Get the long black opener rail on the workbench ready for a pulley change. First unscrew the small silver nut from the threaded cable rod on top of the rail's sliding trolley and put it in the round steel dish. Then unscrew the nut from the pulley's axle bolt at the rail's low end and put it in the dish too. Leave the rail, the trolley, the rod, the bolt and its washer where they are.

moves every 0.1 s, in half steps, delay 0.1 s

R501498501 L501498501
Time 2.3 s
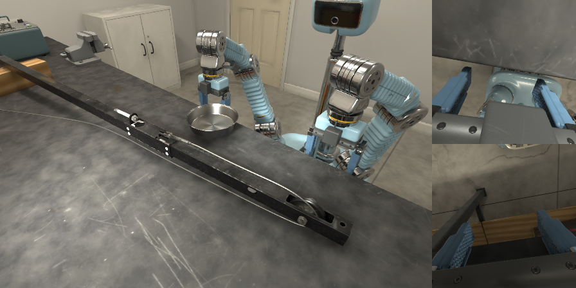C537 R490604435500600500571500430094e524587495 L562604364500600500429500570094e621586399

R501492501 L501492501
R501482501e499484499 L501482501e499484499
R501466501e500468500 L501466501e500468500
R501452501e499456499 L501452501e499456499
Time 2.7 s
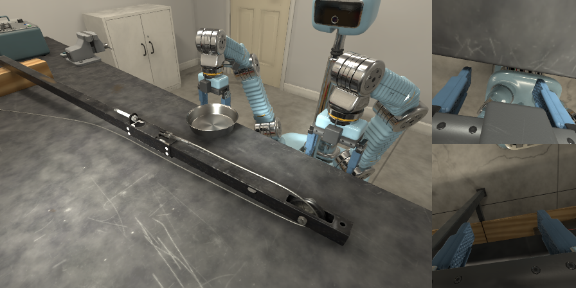C537 R490602435500600500571500430094e523586494 L562602364500600500429500570094e621586399

R501440501e503454492 L501440501e492456500
R500442500e503452492 L500442500e492454500
R501444501e503452494 L501444501e496452501
R501450501e501452499 L501450501e499452501
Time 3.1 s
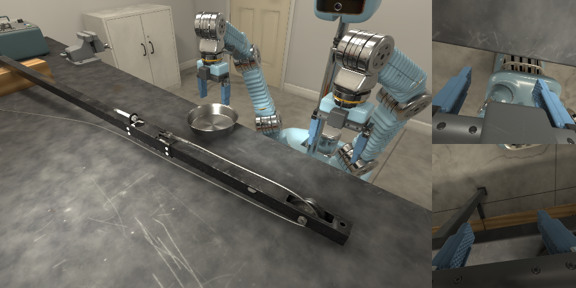C537 R490590435500600500571500430094e524574493 L562590364500600500429500570094e620574399

R501450501e500454500 L501450501e499454501
R501450501e497454500 L501452501e499454499
R501450501e499454499 L501450501e499454499
R501450501e496454501 L501450501e500454497
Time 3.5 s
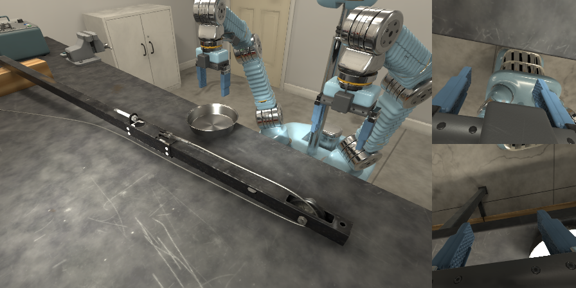C537 R490582435500600500571500430094e524567493 L562582364500600500429500570094e620567399

R501460501e494454506 L501460501e504454499
R501474501e496466507 L501474501e508464500
R501488501 L501488501
hold
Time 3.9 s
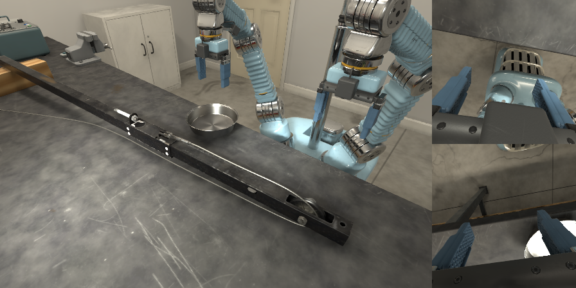C537 R490576435500600500571500430094e524558494 L562576364500600500429500570094e621558399

hold
hold
L501496501
R500496500499498501494
R497494497494490506500
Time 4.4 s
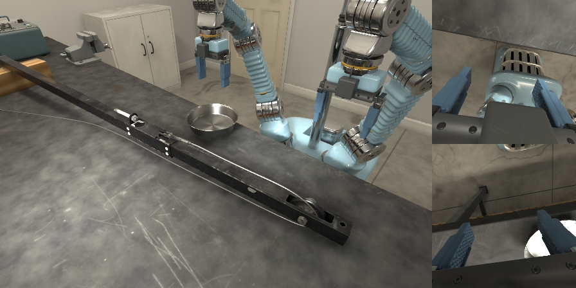C537 R490576435500600500571500430094e524558495 L562576364500600500429500570094e621558399

R492492494489478511500
R483490488481460521500
R476486481476444529500
R469482477473430543500
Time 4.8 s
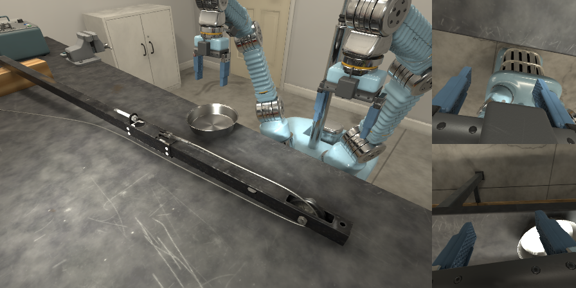C537 R487575433491599490583502445088e525557498 L562576364500600500429500570094e621558399

R465478473471422553500
R458474468477420562500
R454470464481424566500
R445468458486428572500
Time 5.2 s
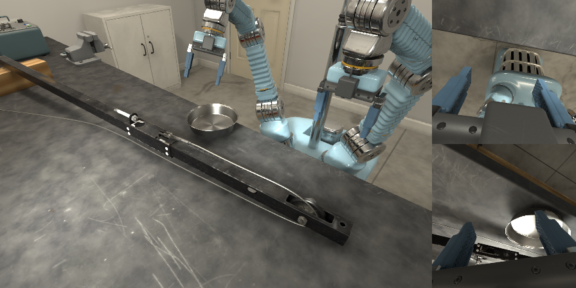C537 R478570426467586460594535496088e530557513 L562576364500600500429500570094e621558399

R438466457489432578500
R436468454495438586500
R437470455497442592500
R441476460503448598500
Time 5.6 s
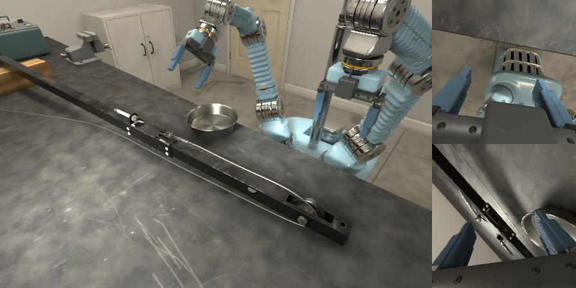C537 R467566418450563441562574526088e532557518 L562576364500600500429500570094e621558399

R443482464507456602500
R447488465513464599500
R451490467518470594500
R459494473520478578500
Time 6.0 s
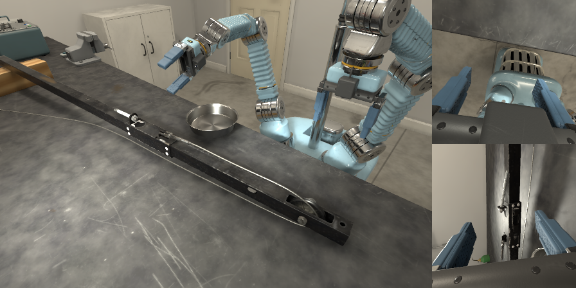C537 R456563410438530427495591541088e533558521 L562576364500600500429500570094e621558399

R469498480522486563500
R475498483520490553500
R476498484521492547500
R479500484521494544500
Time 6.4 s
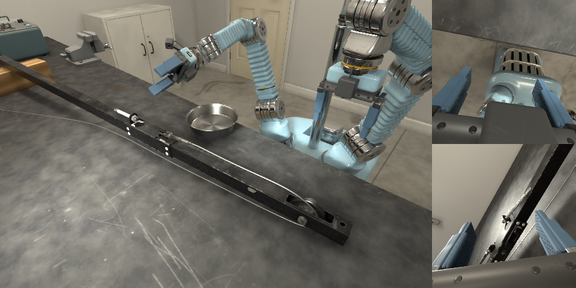C537 R450563406437514424455573551088e531557518 L562576364500600500429500570094e621558399

R479498487521496544500
R483498486521496544500
R482498481522496546500
R478500474525498546500
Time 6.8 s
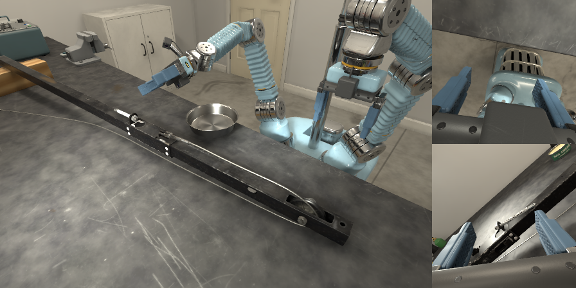C537 R445564403436506423435548558088e528557515 L562576364500600500429500570094e621558399

R475504469525498540500
R475508469521498530500
R482508476514500520500
R486506483508500514500
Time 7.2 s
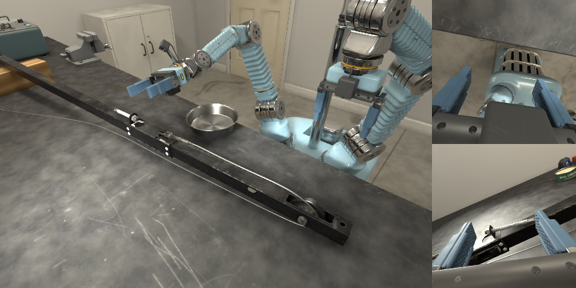C537 R440566397436503423425522563088e524558508 L562576364500600500429500570094e621558399

R494500491506500509500
R497498497
hold
hold
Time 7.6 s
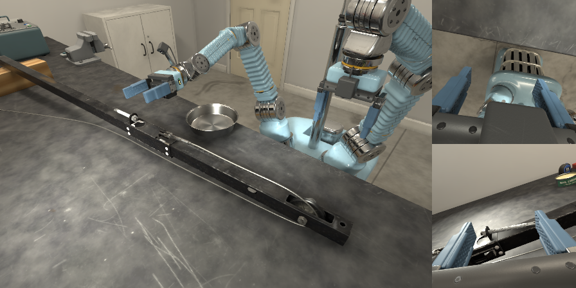C537 R439567395436502423424516563088e522558506 L562576364500600500429500570094e621558399

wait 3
R504494501
R504492501
hold
hold
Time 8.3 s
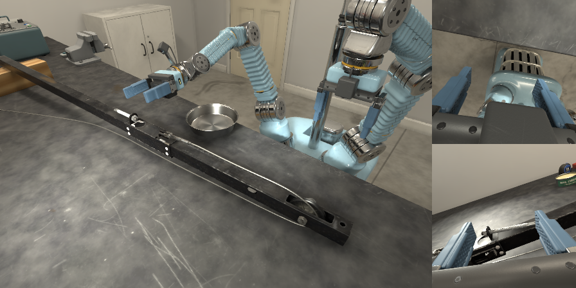C537 R439566395436502423424516563088e522558506 L562576364500600500429500570094e621558399

hold
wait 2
Re490504504
hold
Re484506510
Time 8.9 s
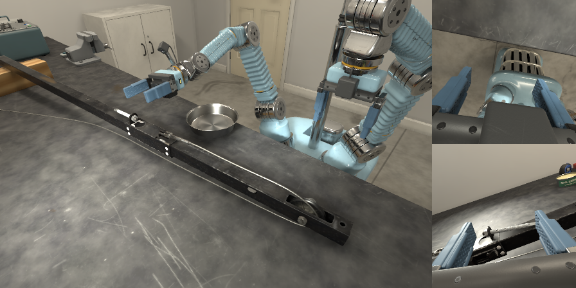C537 R439566395436502423424516563088e522559506 L562576364500600500429500570094e621558399

hold
Re483508511
hold
Re480512511
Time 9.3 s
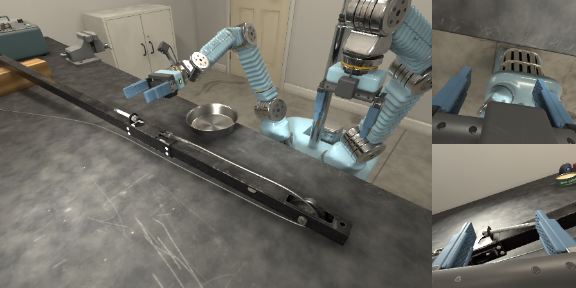C537 R439566395436502423424516563088e519560508 L562576364500600500429500570094e621557399

Re479512512
Re474514514
R503496500e474514514
Re472518514
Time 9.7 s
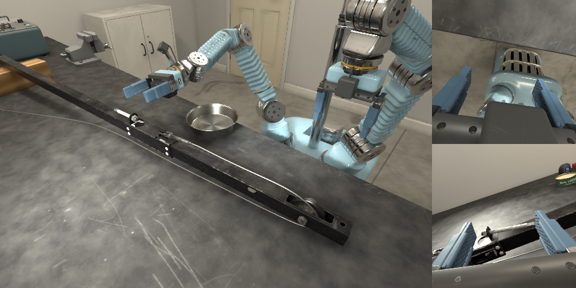C537 R439566395436502423424516563088e515562511 L562576364500600500429500570094e621558399

Re466522516
Re459526518
Re452534519
Re443542519
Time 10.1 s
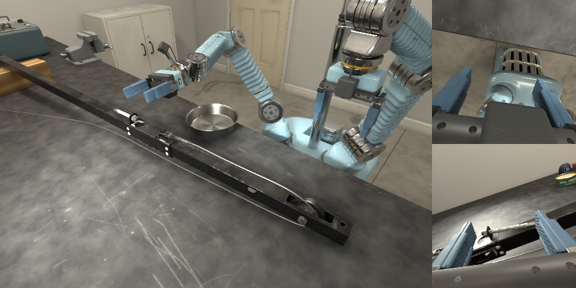C537 R439566395436502423424516563088e510565513 L562576364500600500429500570094e621558399

Re436552517
Re428562515
Re421574507
Re418584499
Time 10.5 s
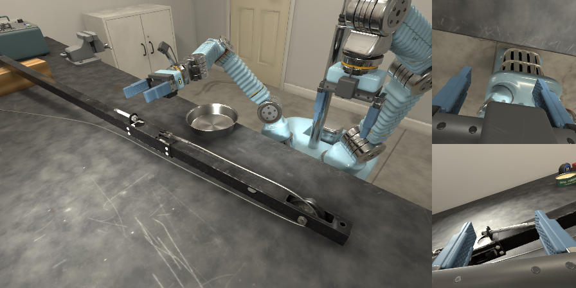C537 R439566395436502423424516563088e498575517 L562576364500600500429500570094e621558399

Re435572493
hold
hold
hold
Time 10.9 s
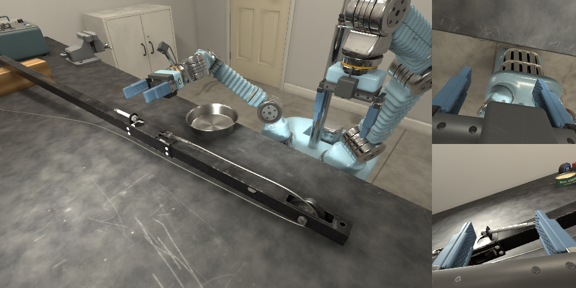C537 R439566395436502423424516563088e486587516 L562576364500600500429500570094e621557399

hold
R490498481499482499500
R478498466496468496500e478528483
R465502458496474496500e474530470
R468506461
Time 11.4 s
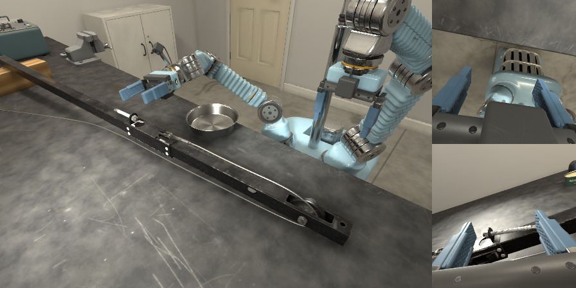C537 R437566392444503417419517555088e484589515 L562576364500600500429500570094e621558399

R481510474
R493512490499498499500
R500512500496498496500
R503508500494498494500
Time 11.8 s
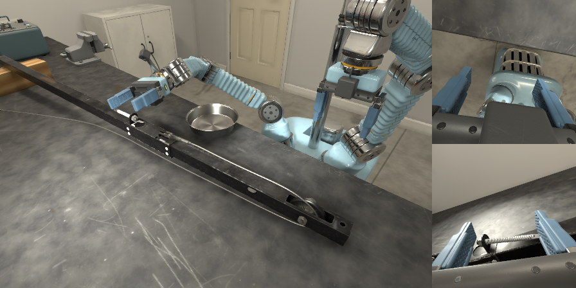C537 R432569386449502414416519551088e481593510 L562576364500600500429500570094e621557399

R501504496497492494500
R502504493499484496500
R500504494499486496500
hold
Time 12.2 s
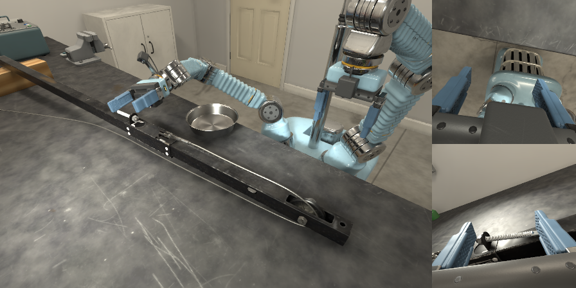C537 R432570386454502411414522545088e481594510 L562576364500600500429500570094e621557399

hold
R499504499
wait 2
R504508499504502507500
R507514499510506516500
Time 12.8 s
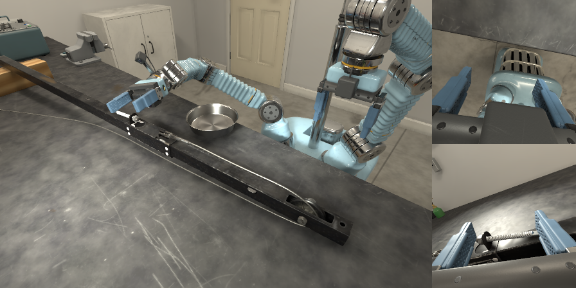C537 R432570385456501410413523543088e481594511 L562576364500600500429500570094e621558399

R506514497508510511500
R500508497504514501500
R496504496499516493500
R493504496497516491500
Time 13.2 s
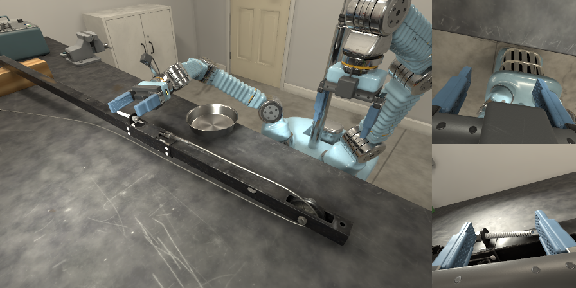C537 R433571385451501413414513549088e481593510 L562576364500600500429500570094e621558399

R490506496499516493500
R490506496500516494500
R490504498497510491500
R493500501496498490500e494510497
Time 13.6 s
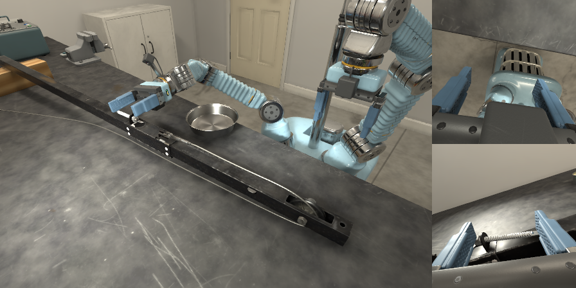C537 R432570384442501418419516557088e480594507 L562576364500600500429500570094e621558399

R499496504501484496500
R504494507506474506500
R511494509507476510500
R515494507504482507500
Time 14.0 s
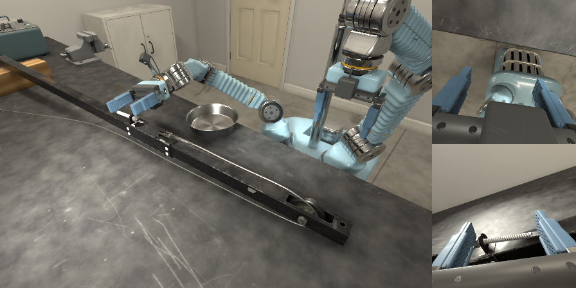C537 R432570385449502414415517551088e481594509 L562576364500600500429500570094e621558399

R516494502
hold
hold
hold
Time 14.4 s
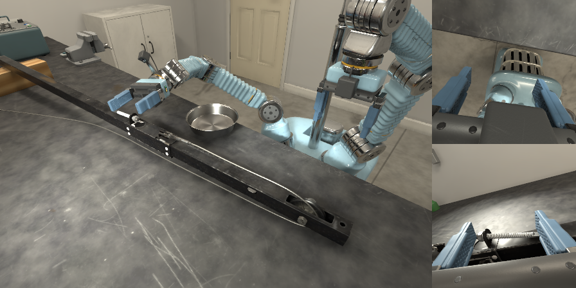C537 R433570385456502410411513544088e482592511 L562576364500600500429500570094e621558399

R501506499500504500500
R500512497499508499500
R499510496499510499500
R494506497499514499500
